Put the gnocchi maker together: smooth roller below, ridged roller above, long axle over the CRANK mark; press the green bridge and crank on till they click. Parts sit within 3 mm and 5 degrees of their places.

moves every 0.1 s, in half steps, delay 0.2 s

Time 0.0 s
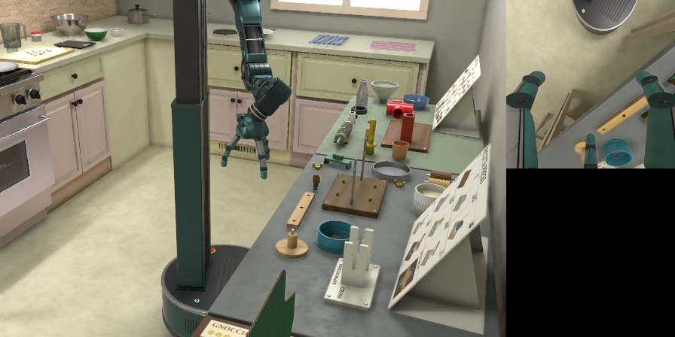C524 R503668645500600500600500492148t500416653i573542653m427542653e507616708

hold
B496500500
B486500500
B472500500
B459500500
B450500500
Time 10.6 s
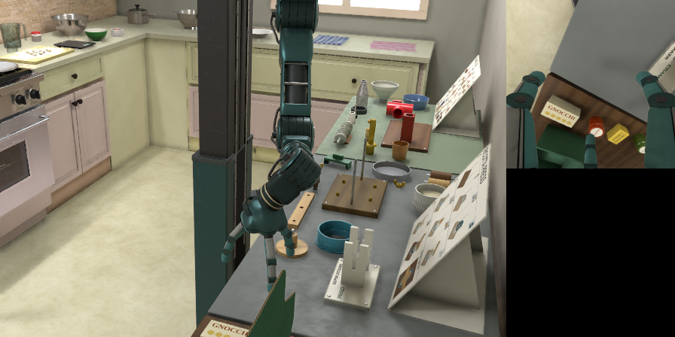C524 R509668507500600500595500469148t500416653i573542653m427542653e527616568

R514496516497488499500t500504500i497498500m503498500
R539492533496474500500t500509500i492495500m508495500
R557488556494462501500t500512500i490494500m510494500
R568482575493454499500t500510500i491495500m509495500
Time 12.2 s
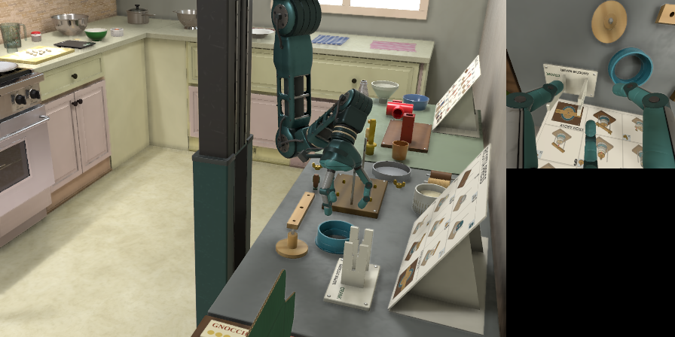C524 R564656567510599487556505583087t500445653i543525653m457525653e531640624

R582488586497448499500t500498500i505503500m495503500
R580488587497448499500
R581488589497448499500
R581488591497448499500
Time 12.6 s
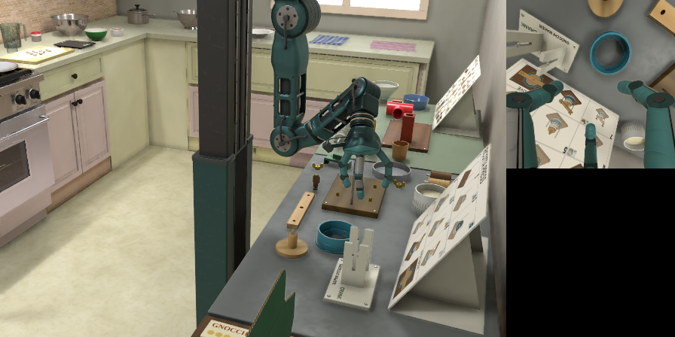C524 R579653583514598489525508597096t500444653i548528653m452528653e529640627

R582486593498448501500
R582484593498448501500
R582484593499450503500
R580484594500450504500
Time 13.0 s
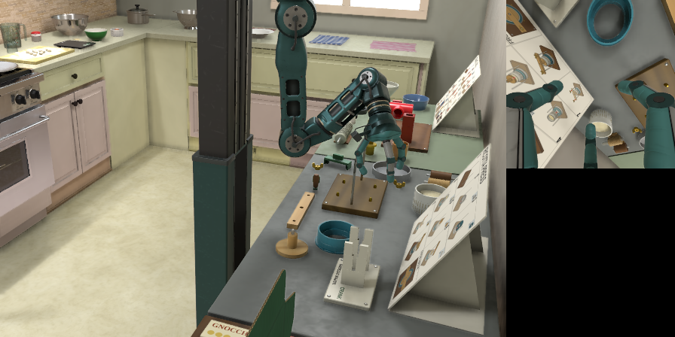C524 R596650603516598492486511598096t500444653i548528653m451528653e536639626

R581482595500450504500
R581480595500452504500
R581480595500452504500
R579480596500452504500
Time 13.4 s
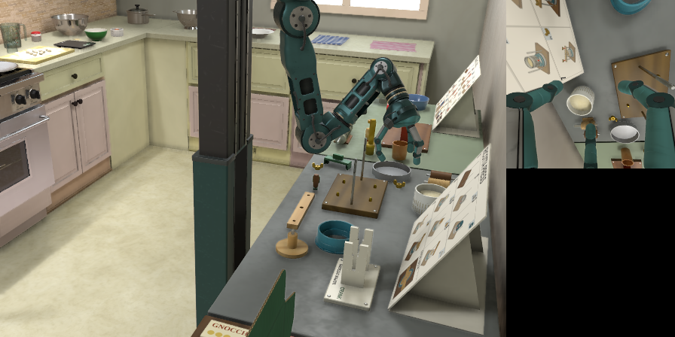C524 R613646623514599496451511586096t500444653i548528653m451528653e550637631

R577480595500452504500
R577478595500454504500
R579478594498454505500
R579478594498452505500
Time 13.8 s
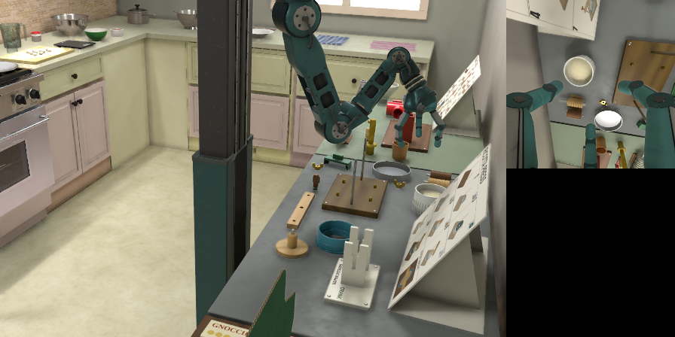C524 R630642644511599499423509563096t500444653i548528653m451528653e565631639

R577478595500452504500
R577478595500452504500
R578478597500452504500
R577478595500454504500
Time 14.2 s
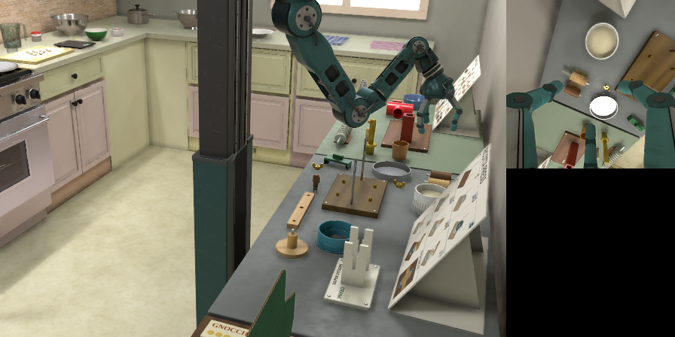C524 R646637665506600500405506531096t500444653i548528653m451528653e578621649

R573478590501454506500
R566480580500458504500
R551484561501468502500
R532490538501480502500
